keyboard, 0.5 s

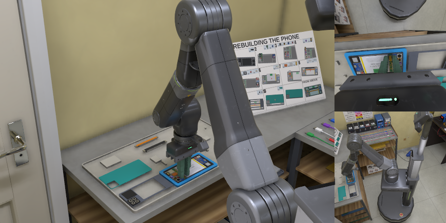R 61 840 1127, 0 100 -1, -76 0 -65, 12. Base. Camera 866, 1 48 88, 100 -1 0

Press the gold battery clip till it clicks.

> r3 w1
